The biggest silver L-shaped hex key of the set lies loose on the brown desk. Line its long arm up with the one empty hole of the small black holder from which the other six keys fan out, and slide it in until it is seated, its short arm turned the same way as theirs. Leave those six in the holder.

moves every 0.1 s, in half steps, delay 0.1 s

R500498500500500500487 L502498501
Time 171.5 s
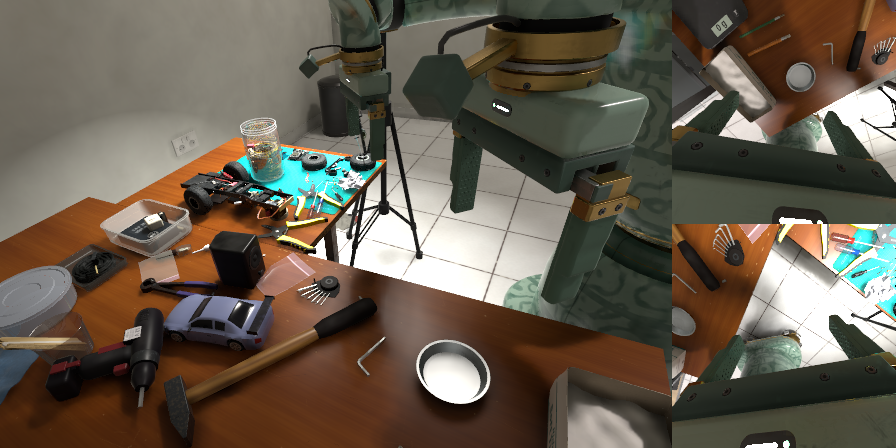C535 R505573404500600501471499596110e524525473 L528554307500600500471500596110e578510256

R500506487500498500500
R500516469500494500476
R496528445499490502500
R491538426499486502488
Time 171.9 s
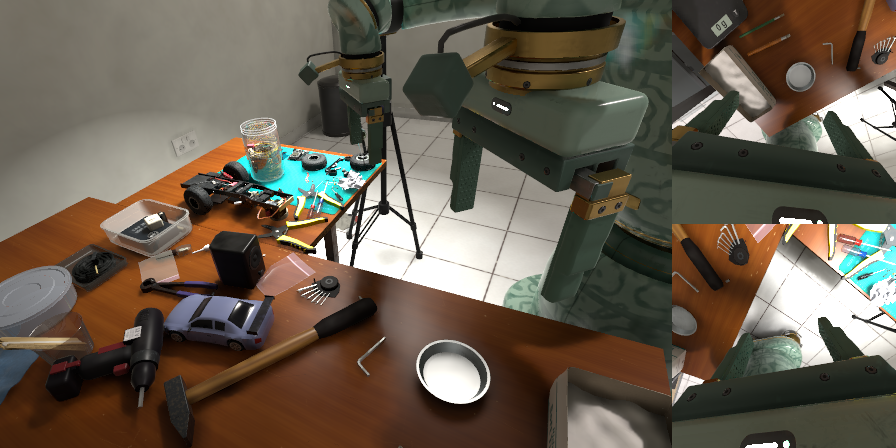C535 R505575401500600501470499595084e523527471 L528554307500600500471500596110e578510256

R491546413499484502500
R492550408497484503487
R492548406497482503500
R491548407497482503488
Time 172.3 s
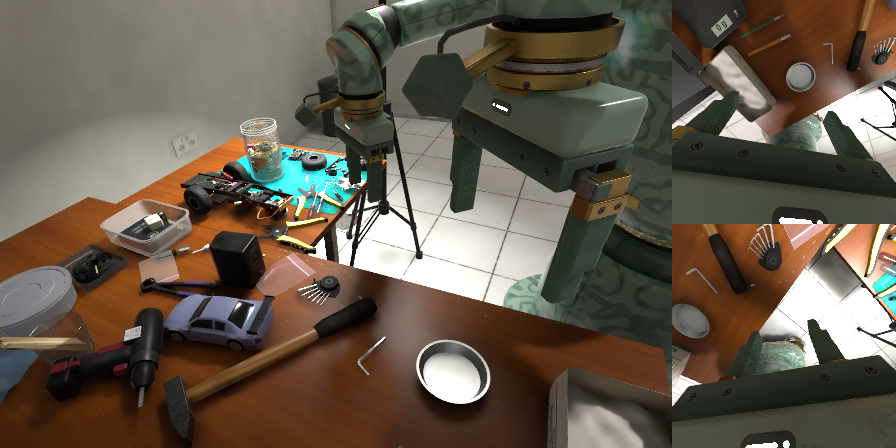C535 R503586381499600500458500591059e518534455 L528554307500600500471500596110e578510256

R491548404497482503500e500546409
R491548404497484503487e508546408
R489548406497484503500
R489548406496482505487
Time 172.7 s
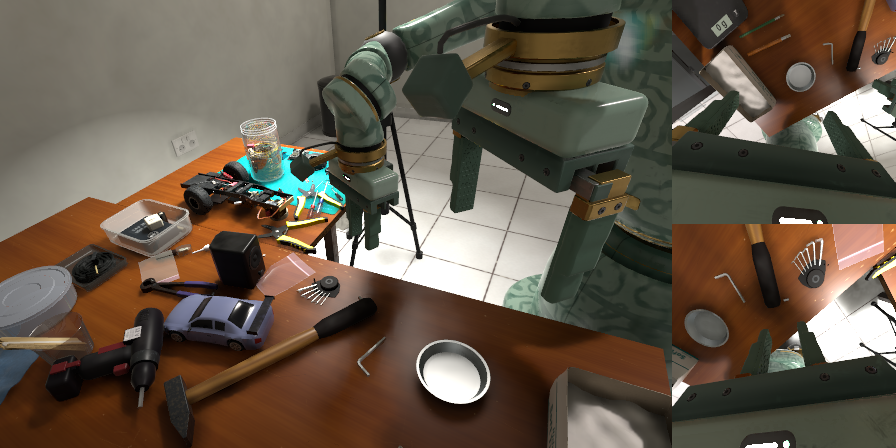C535 R501597361498600499447500585034e517542435 L528554307500600500471500596110e578510256

R491552407496482505500
R491556410496482505500
R492564421497484503500
R493572440497488503500
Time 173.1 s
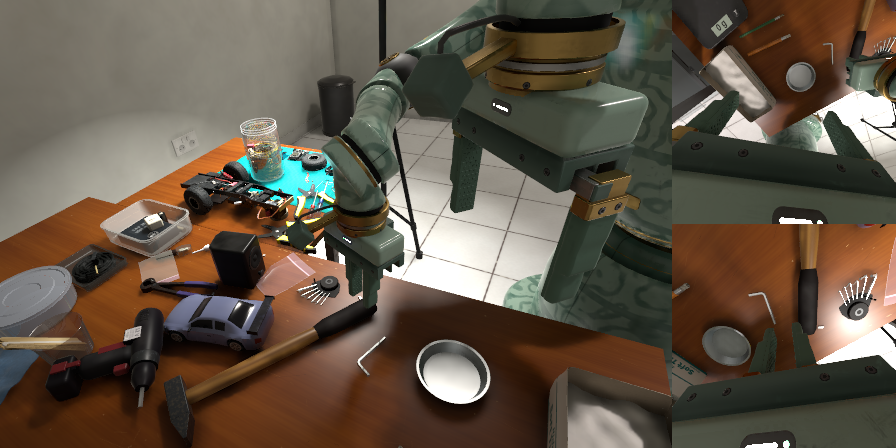C535 R500609342497600498436500577021e523549414 L528554307500600500471500596110e578510256

R496570461
R497556482
R497534495
R500514500
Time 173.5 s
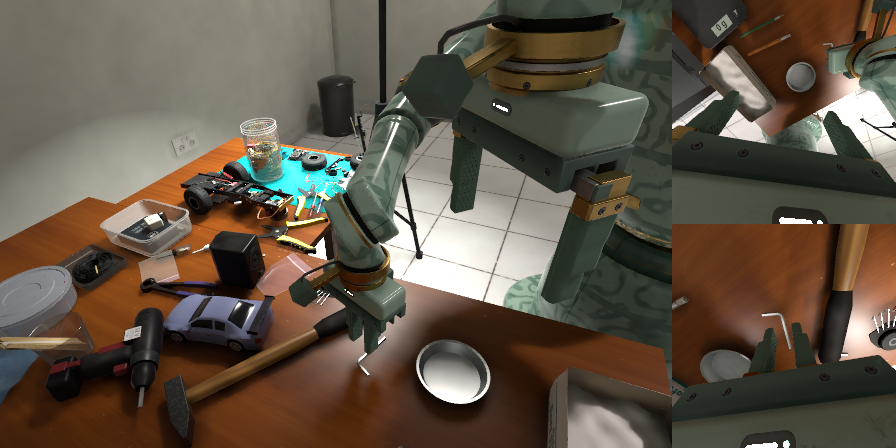C535 R499623335497600497433500574021e530553402 L528554307500600500471500596110e578510256

hold
hold
hold
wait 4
R501510498500498500500
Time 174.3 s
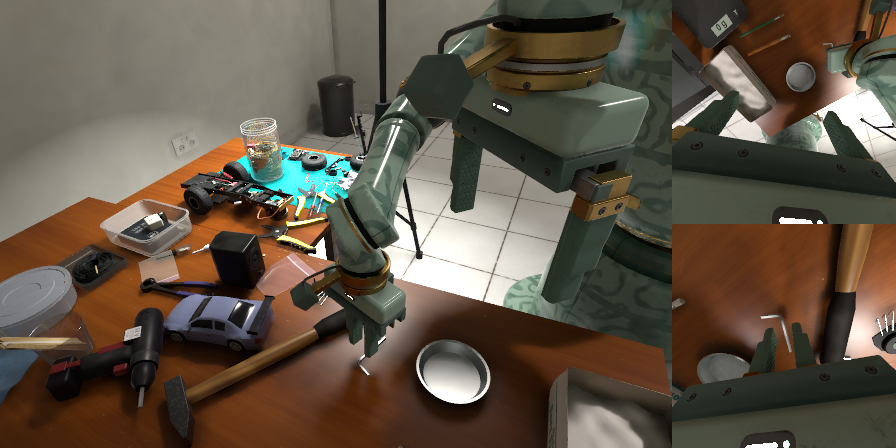C535 R499623335496600497433500574021e531553401 L528554307500600500471500596110e578510256

R503524500499496502500
R503526500
R502522501
R501514498
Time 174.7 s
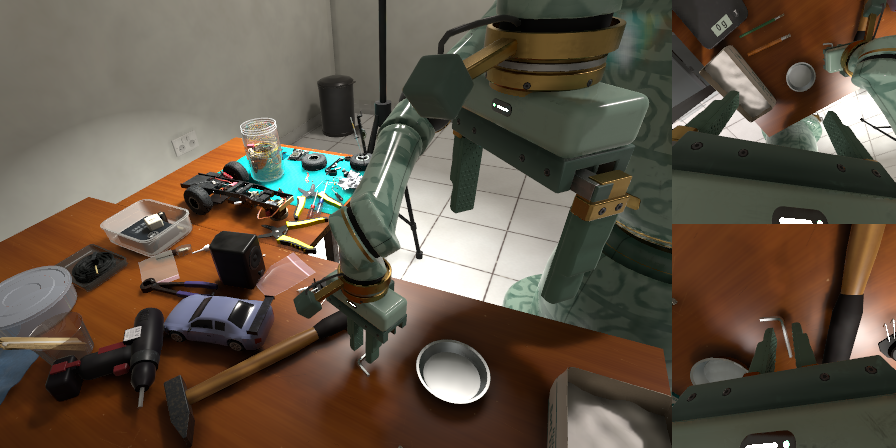C535 R499628335496600496432500573021e532555400 L528554307500600500471500596110e578510256

R500508500
R500502500
hold
L500500500
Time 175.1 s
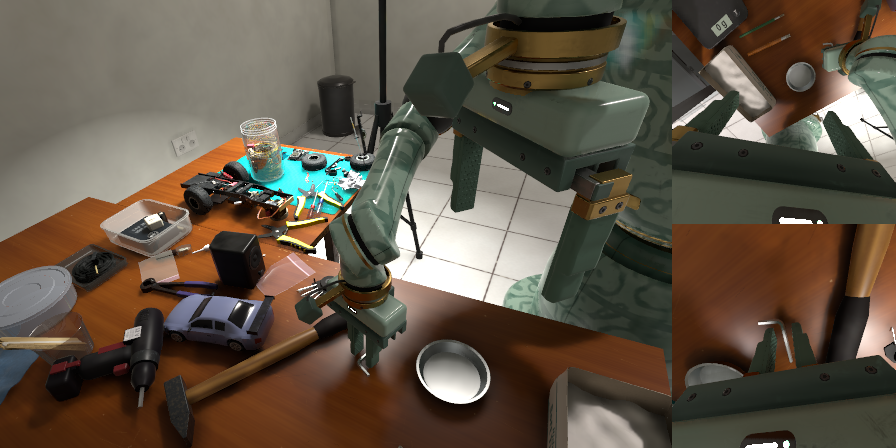C535 R499630335496600496432500573021e533555399 L528554307500600500471500596110e578510256

R500502500500500500479
hold
hold
hold
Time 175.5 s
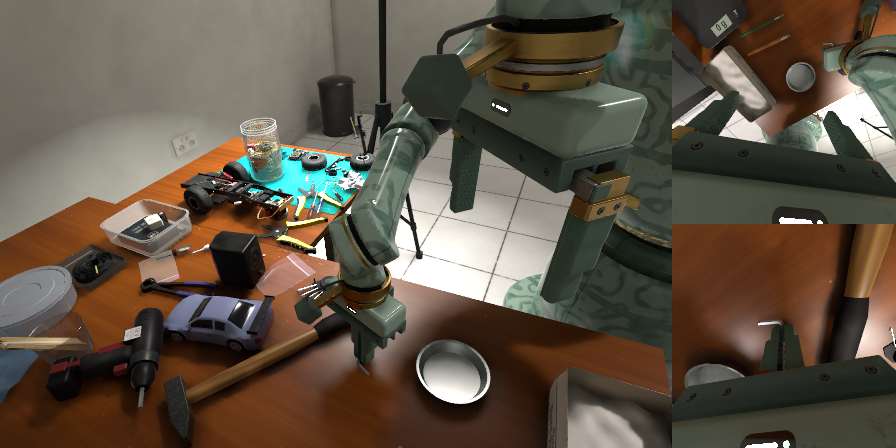C535 R499630335496600496432500573004e533555399 L528554307500600500471500596110e578510256

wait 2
R499478504
R493452512500504500500
R477432531500514500500
R463428548501526498500e461472551
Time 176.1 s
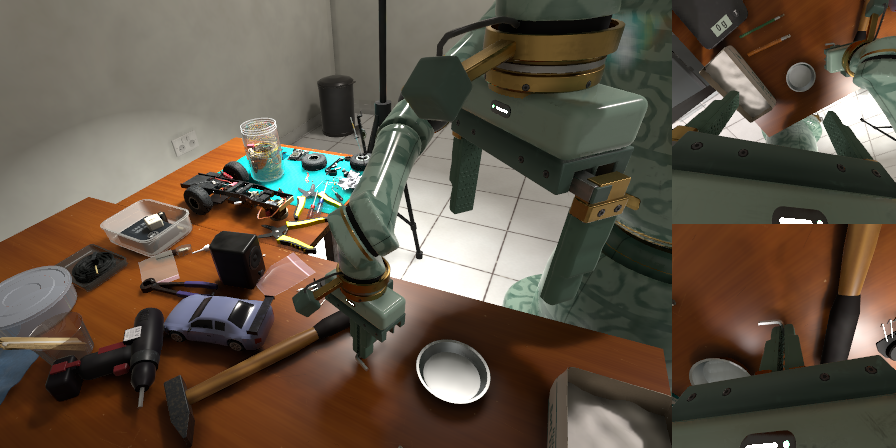C535 R498625336495600496433500574004e531554402 L528554307500600500471499596110e578510256

R447448565501532498500e464474553
R435472576500534500500e474482554
R429488584500536500500
R427494585500536500500
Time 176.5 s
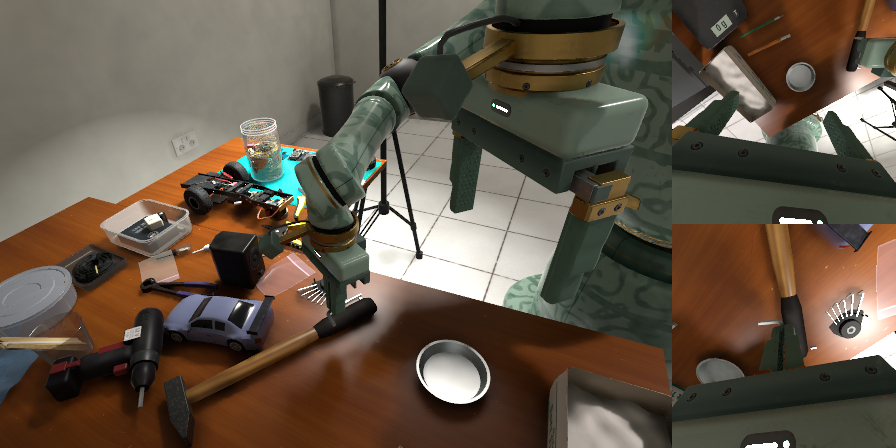C535 R487614349495600497450500587004e524550414 L528554307500600500471499596110e578510256

R427504585500534500500
R430510579499532502500
R441528568499524502500
R453544554500514503500
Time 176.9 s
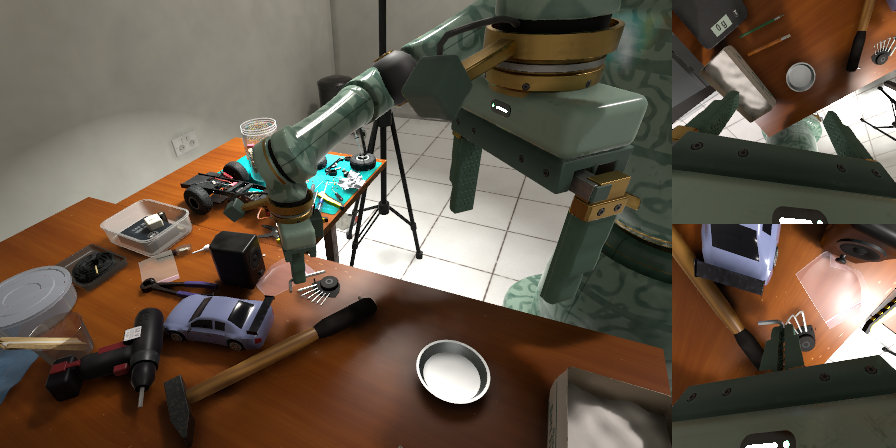C535 R472615366495600498474500596004e521548422 L528554307500600500471499596110e578510256

R471546533
R486536514
R496520505
R502506501500500500500
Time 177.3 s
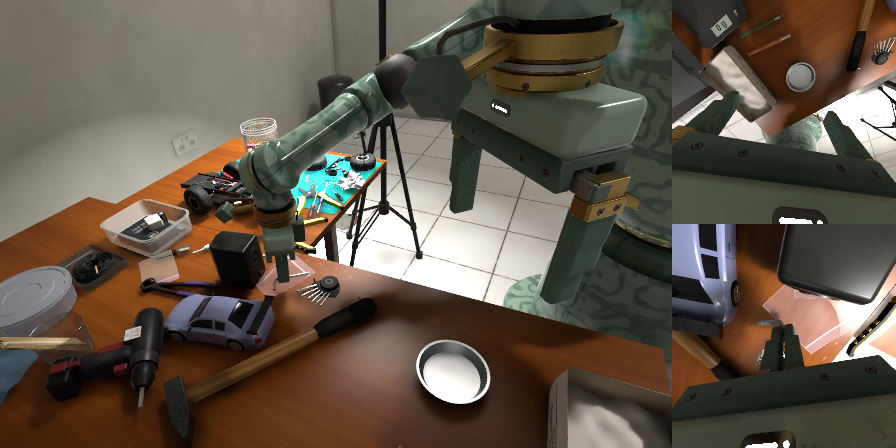C535 R465624375494600499480500598004e522550419 L528554307500600500471500596110e578510256

hold
hold
R503502500
R507504501500502500500
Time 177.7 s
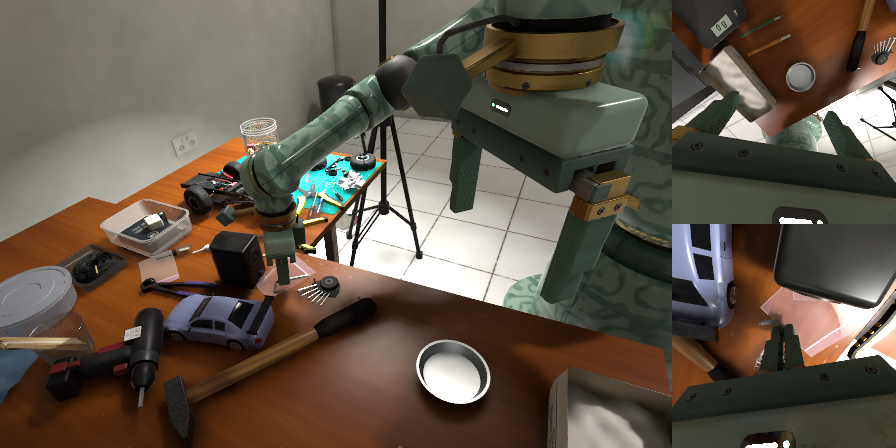C535 R465625375494600499480500598004e523550419 L528554307500600500471500596110e578510256

R509504502
R506504502
R507504501
R507504501
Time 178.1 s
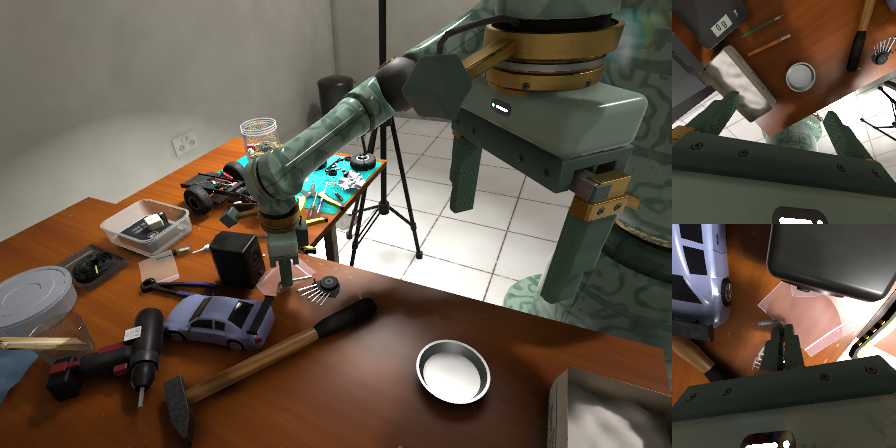C535 R466626375494600499481500598004e523551420 L528554307500600500471500596110e578510256

R506506502
R502508501
R500508500
R501506498
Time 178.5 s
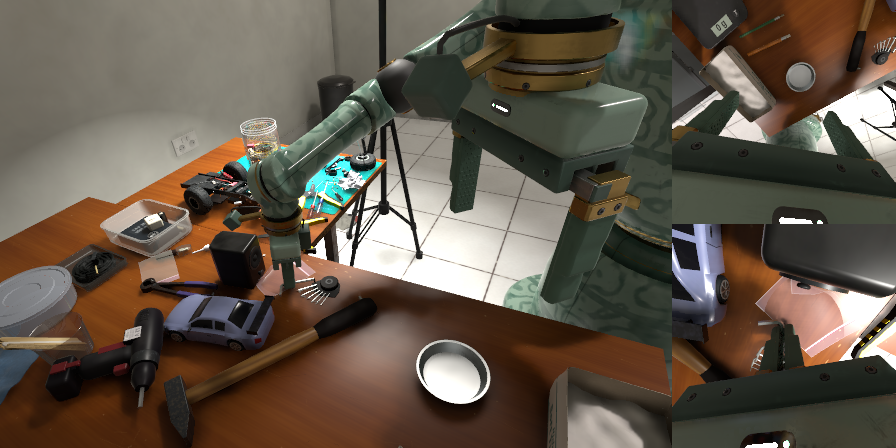C535 R467628375494600499481500598004e523552421 L528554307500600500471500596110e578510256

R503504500
R502504501
hold
hold
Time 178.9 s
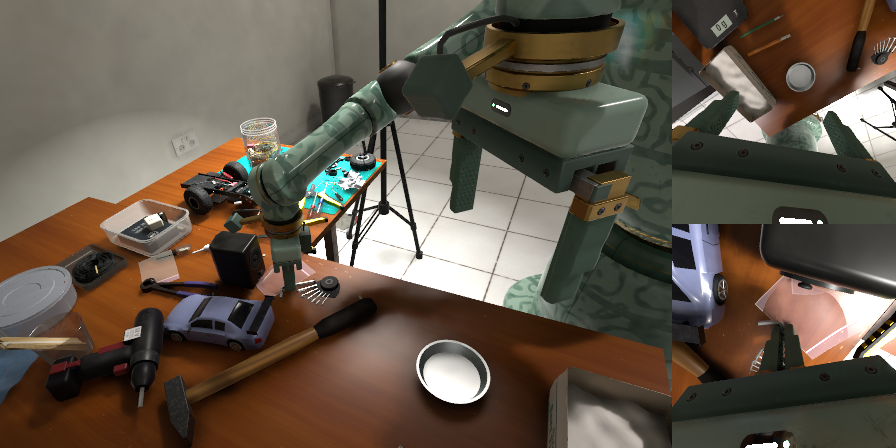C535 R467629375494600499481500598004e524552420 L528554307500600500471500596110e578510256

hold
R503498500
R504498501
hold
R504498501
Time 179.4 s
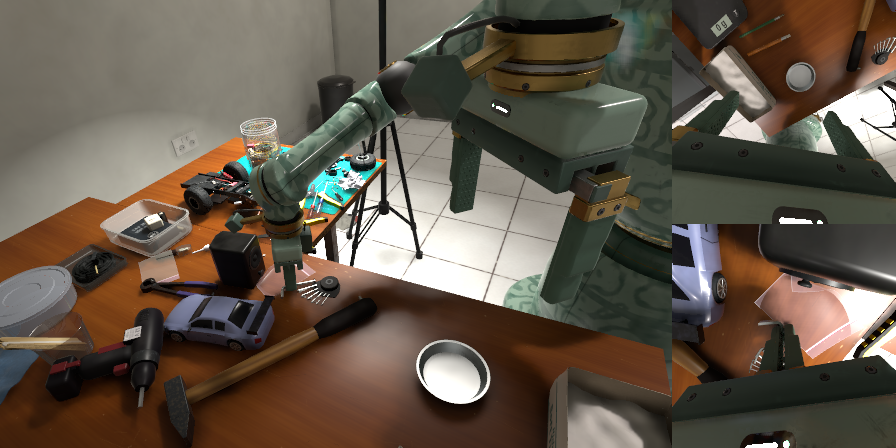C535 R467629375494600499481500598004e524553420 L528554307500600500471500596110e578510256

hold
hold
R503500500
R504500501
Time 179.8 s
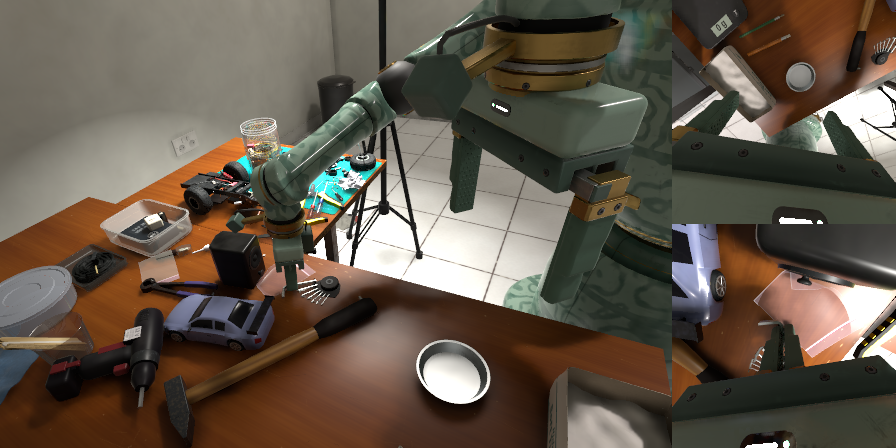C535 R468629375494600499481500598004e524553421 L528554307500600500471500596110e578510256

hold
hold
hold
R500498500
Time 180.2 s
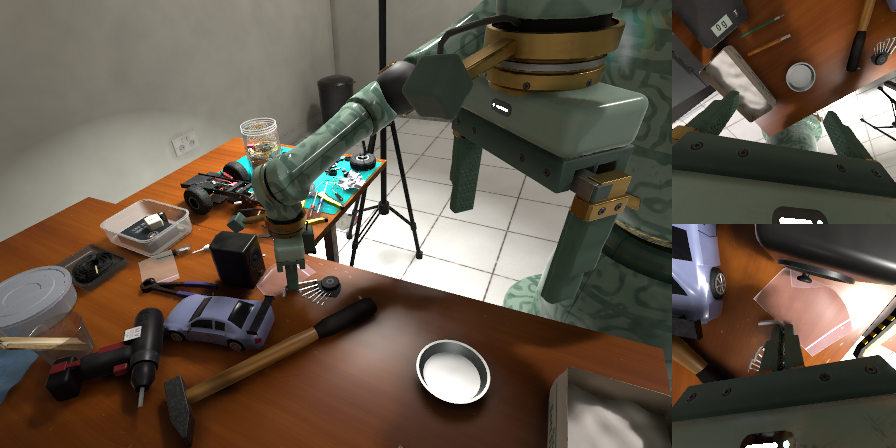C535 R468629375494600499481500598004e524553422 L528554307500600500471500596110e578510256

R497496500
R496492499
R496490499
hold
hold
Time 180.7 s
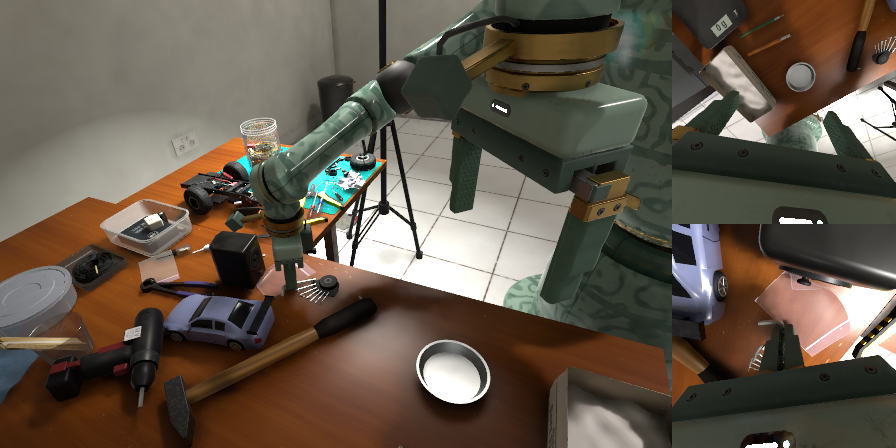C535 R468628375494600499481500598004e523553421 L528554307500600500471500596110e578510256

hold
R501502498
R501506498
hold
R502500501500500500510
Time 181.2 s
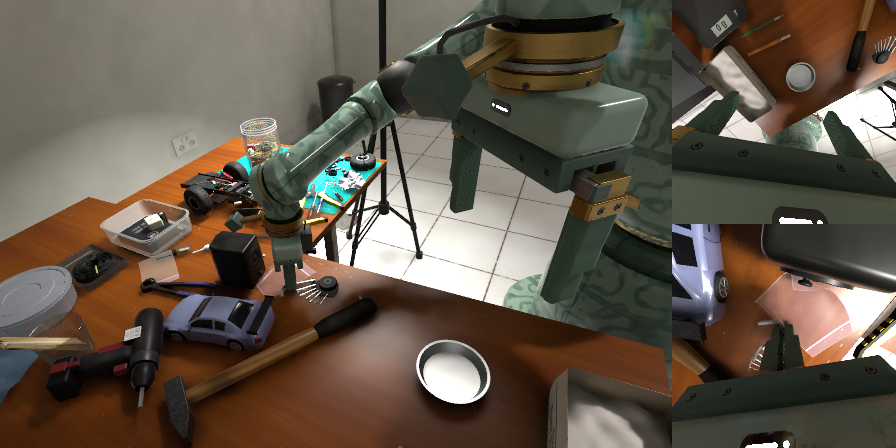C535 R467629375494600499481500598004e524553420 L528554307500600500471500596110e578510256

R502498501500500500508
hold
hold
R500498500
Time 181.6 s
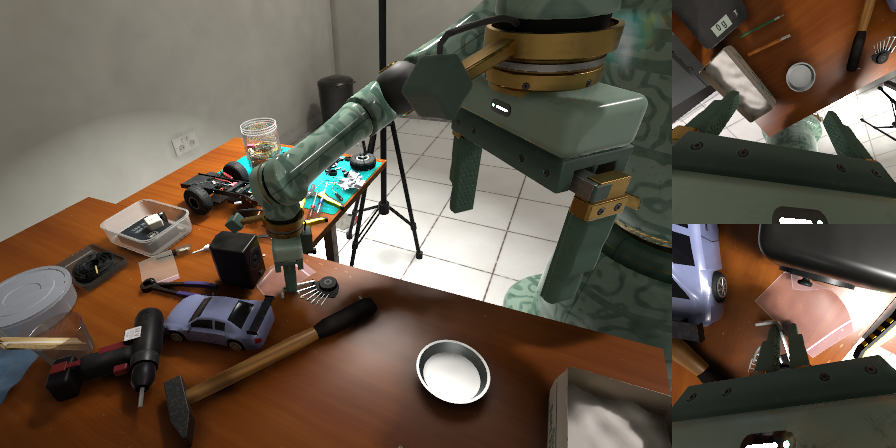C535 R468629375494600499481500598012e524553420 L528554307500600500471500596110e578510256

R499490502
R499480502
R499466502
R502456501
R510440503e484480541
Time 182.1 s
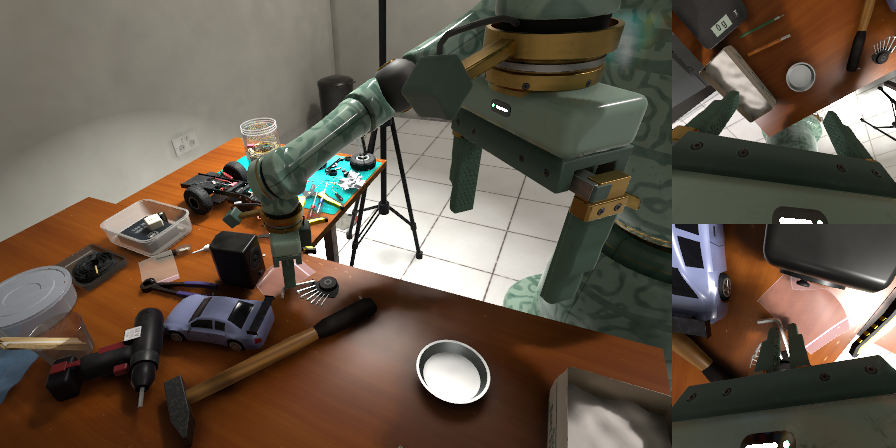C535 R467625375494600499481500598012e523552422 L528554307500600500471500596110e578510256

R521426507500500500540
R534424510500500500540
R542432511500500500531
R538448511
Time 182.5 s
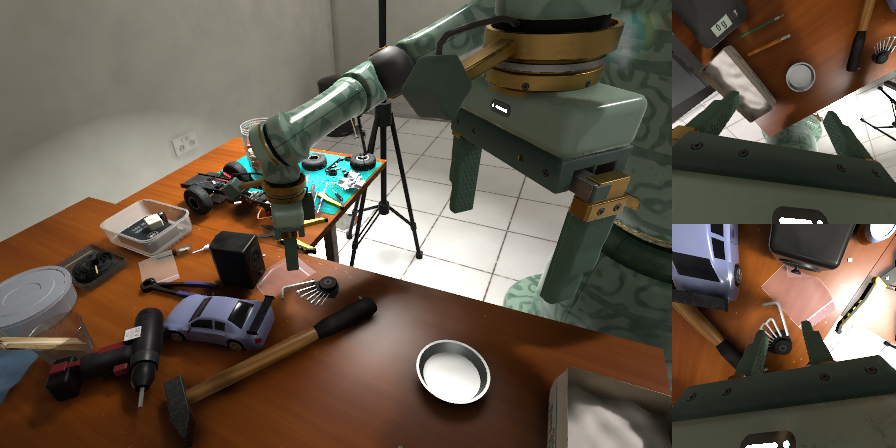C535 R471611376493600499481500598052e520548433 L528554307500600500471499596110e578510256

R531466507
R517484504
hold
R502498501
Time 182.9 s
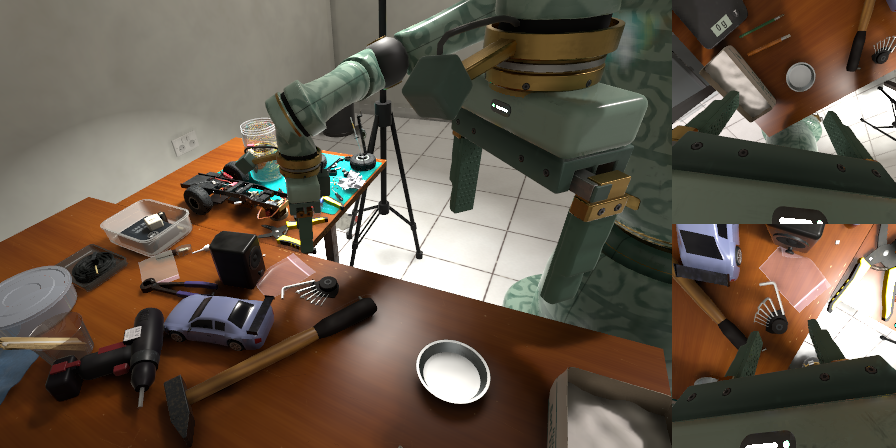C535 R477603378493600499481500598060e519546440 L528554307500600500471499596110e578510256

hold
hold
hold
hold
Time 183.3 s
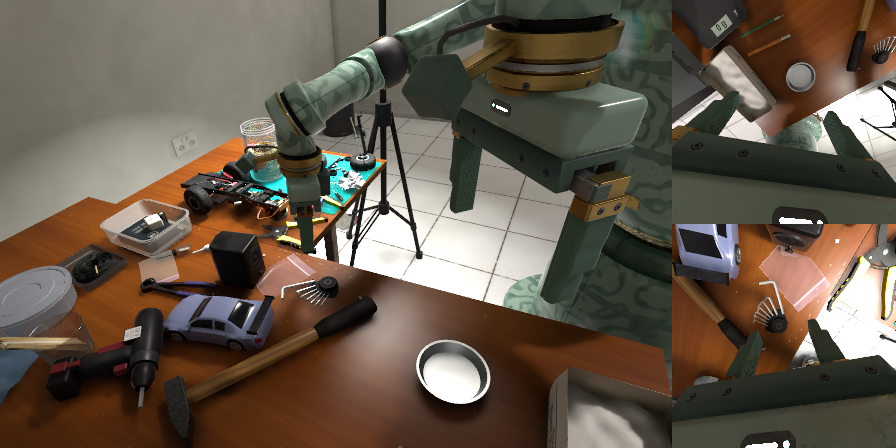C535 R477603378493600499481500598060e519546440 L528554307500600500471500596110e578510256

hold
hold
hold
hold
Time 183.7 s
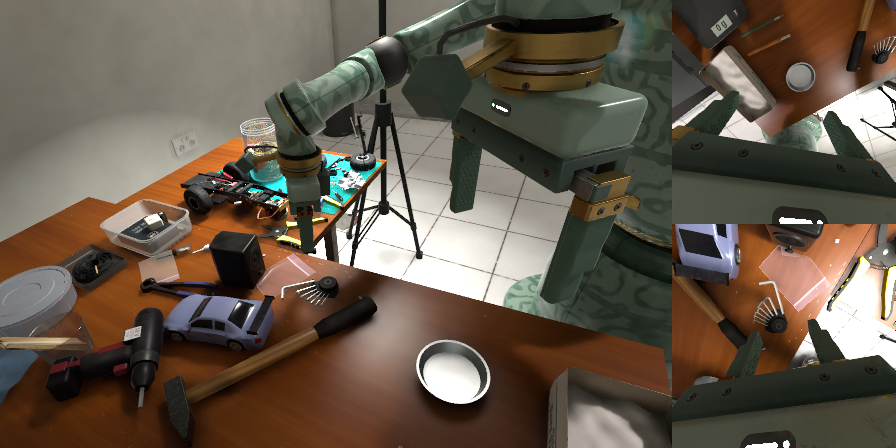C535 R477603378493600499481500598060e519546440 L528554307500600500471500596110e578510256

done
